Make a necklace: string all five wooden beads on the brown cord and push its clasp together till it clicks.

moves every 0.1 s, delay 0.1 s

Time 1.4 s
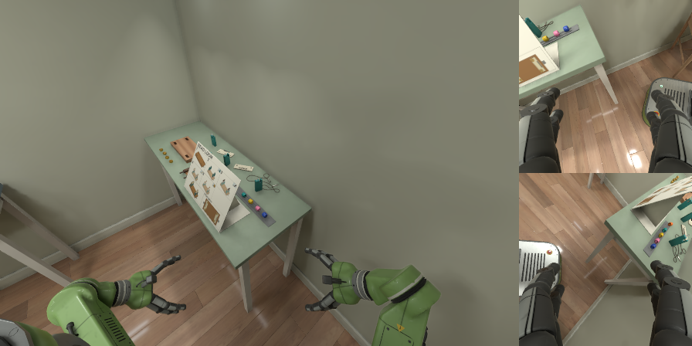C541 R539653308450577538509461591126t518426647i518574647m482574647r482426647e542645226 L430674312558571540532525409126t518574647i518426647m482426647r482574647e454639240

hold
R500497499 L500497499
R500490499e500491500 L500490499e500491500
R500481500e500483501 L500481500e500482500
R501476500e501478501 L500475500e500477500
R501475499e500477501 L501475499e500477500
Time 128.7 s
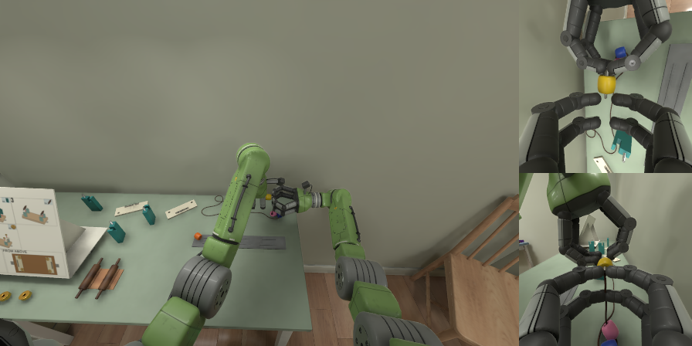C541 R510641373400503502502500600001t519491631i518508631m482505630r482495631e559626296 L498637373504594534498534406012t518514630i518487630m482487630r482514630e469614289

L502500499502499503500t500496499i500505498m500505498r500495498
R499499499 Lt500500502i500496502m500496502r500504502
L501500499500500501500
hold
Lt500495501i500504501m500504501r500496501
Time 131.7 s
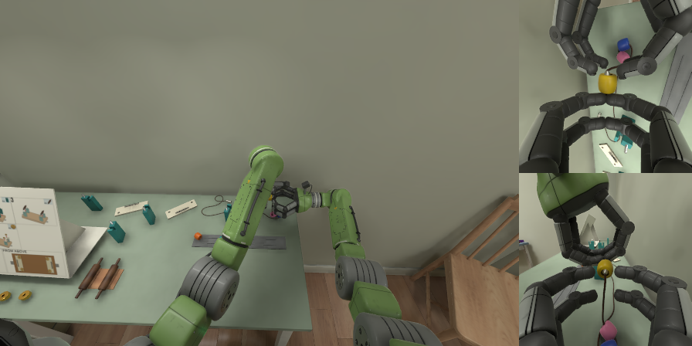C541 R510640373400503502502500600027t519478631i518521630m482521630r482479630e559626296 L498636374490592537494537407000t518507630i518493631m482494630r482506630e474614289

L501491498501500519500
L501491499501500519500
L501491499500500519500
L501491499500500519500
L501492498501500519500
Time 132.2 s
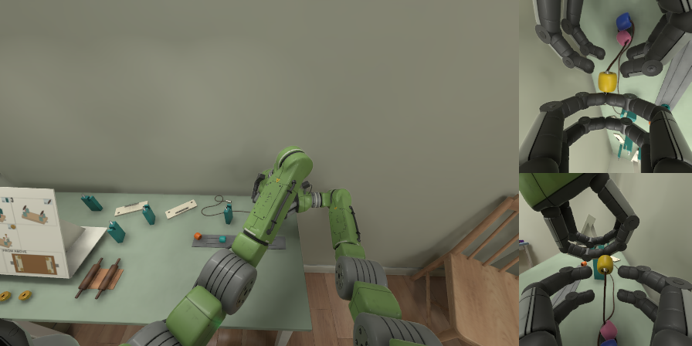C541 R510640373400503502502500600031t519476631i518524630m482523630r482477631e559626296 L498631374460583538481533408000t518507630i518493631m482494630r482506630e483610291

L501493498501500519500
L501493499501500519500
L500493499501500518500
L500494498501500517500
L500496498501500513500
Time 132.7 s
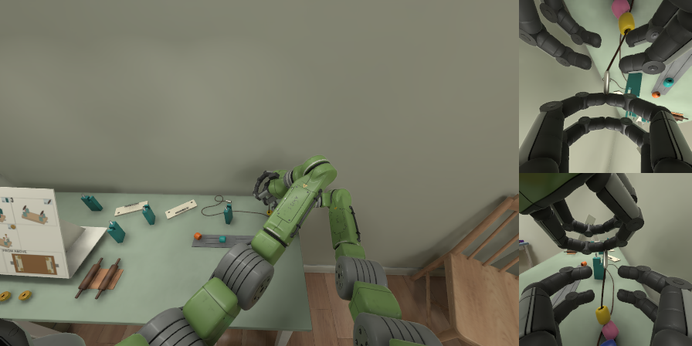C541 R509640373400503502502500600031t519476631i518524630m482523630r482477631e558626296 L498627374434564539471526408000t518507630i518493631m482494630r482506630e491607292

L500497499500500509500
L499498499500500505500
hold
L498500499501500499500
L498500499500500495500i500505497
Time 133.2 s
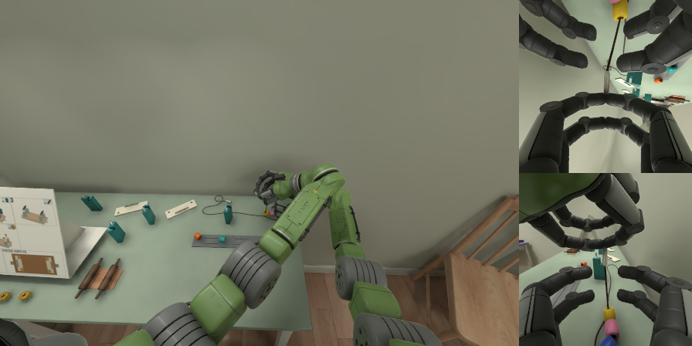C541 R509641373400503502502500600031t519476631i518524630m482523630r482477631e558626296 L498626373425553539468521408000t518507630i518493631m482494630r482506630e494606292

L498502499500500490500
L498504499500500485500
L498505499499500482500
L497505499499500481500
L497505499500500480500
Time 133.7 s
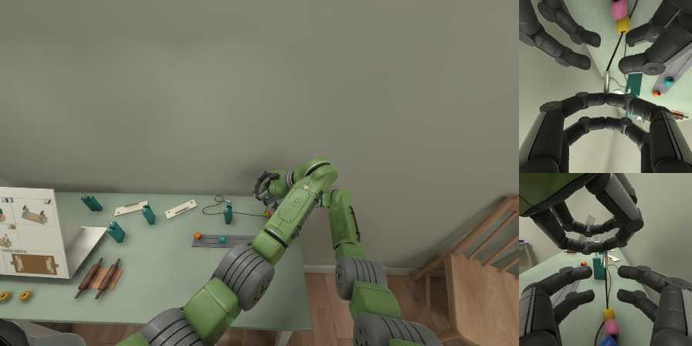C541 R509640373400503502502500600031t519476631i518524630m482523630r482477631e558626296 L498628373437567539472527408000t518507630i518493631m482494630r482506630e490607291

L497506499500500480500
Rt500507500i500495500m500495500r500505500 L497506499499500481500
L497507499499500481500
Rm500495500r500505500 L498507499500500481500e483510499
Rt500503500i500495500m500495500r500505500e500498502 L498507498500500481500e483510499
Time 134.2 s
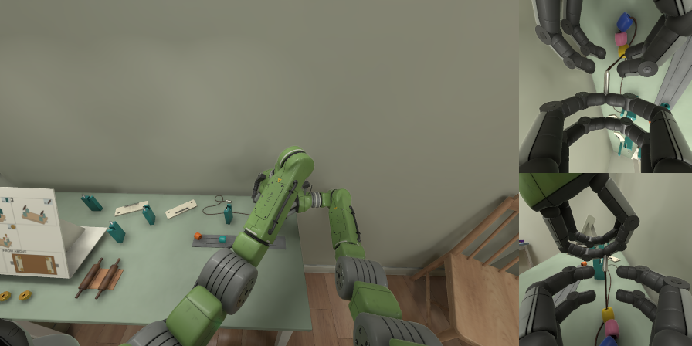C541 R510640373400503502502500600024t519481631i518521630m482520631r482480631e559626296 L498632374465585538483535408000t518507630i518493631m482494630r482506630e481610290

Ri500496500m500496500r500504500 L497506498499500482500e483508498
Rt500502500 L497504499499500483500e483506497
Rt500499499i500498499m500498499r500502499 L498505498500500486500e487506498
Rt500503498i500493497m500493497r500507497 L499503499500500490500e490504499
Rt500500499i500498499m500498499r500502499 L500501499500500495500
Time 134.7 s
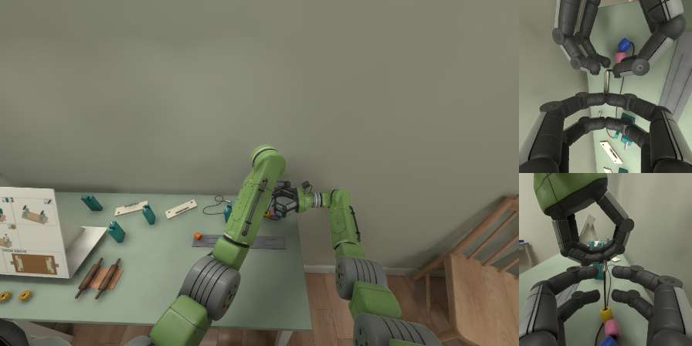C541 R510640373400503502502500600015t519484631i518516630m482515630r482485630e559626296 L498636373493592538495538408000t518507630i518493631m482494630r482506630e473615288

Rt500504499i500494498m500494498r500506498 L500500499500500498500
Rt500500501i500503502m500503502r500497502
Lt500498499i500506496
hold
hold
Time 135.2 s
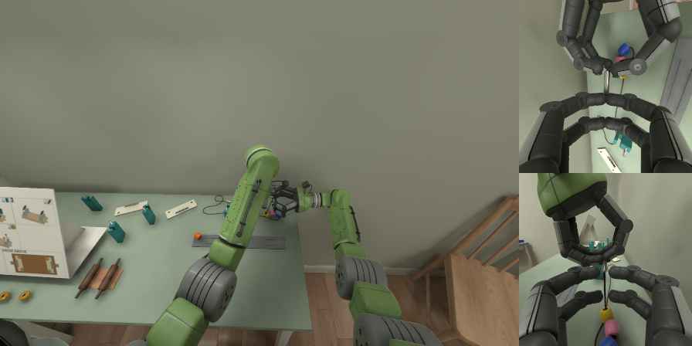C541 R510640373400503502502500600011t519486630i518513630m482513630r482487630e559626296 L498636373497593538497538407000t518507630i518493631m482494630r482506630e471615288

hold
L499499499500499499500
L499499499500498499500
L499500498500498499500
L499499498500498499500
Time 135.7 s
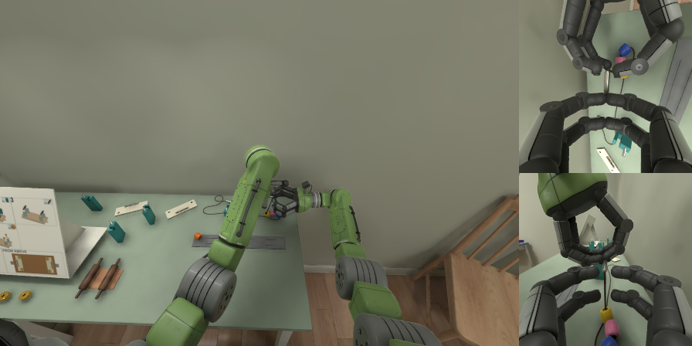C541 R510640373400503502502500600013t519486630i518515630m482514631r482486631e559626296 L498636373497593538498538407000t518507630i518494631m482494630r482506630e471615288

L499499499
hold
hold
hold
Rt500503500i500497500m500497500r500503500
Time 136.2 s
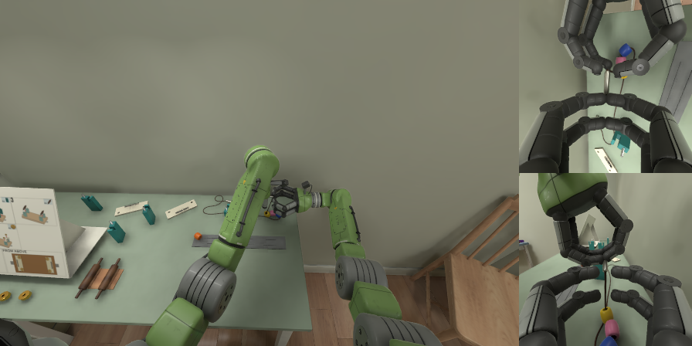C541 R510640373400503502502500600013t519486630i518515630m482514631r482486631e559626296 L498636373497593538500538407000t518507630i518494631m482494630r482506630e471615288

Rt500505500i500495500m500495500r500505500
Rt500505500
Rt500504500i500495500m500495500r500505500
Rt500503500i500495500m500495500r500505500
Rt500503500i500495500m500495500r500505500
